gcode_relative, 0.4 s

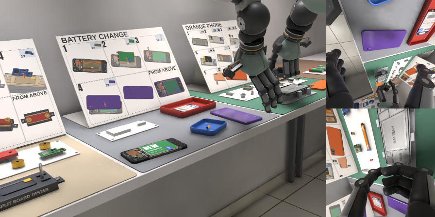R 517 -291 93, 50 -6 -86, -87 -1 -50, 0, tips 0 0 145, 23 11 108, 0 11 108, -23 11 108. L 416 -72 90, 38 -33 -86, 92 11 36, 126, tips 0 92 134, 23 -91 136, 0 -90 136, -23 -90 136. Camera -276 615 318, 83 -48 -27, -51 -86 -6

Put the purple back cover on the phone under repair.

T1 G91 G1 X0.0 Y0.1 Z0.0
T2 G91 G1 X14.1 Y1.7 Z-13.3 A5.2 B5.7 C0.2 S126.1
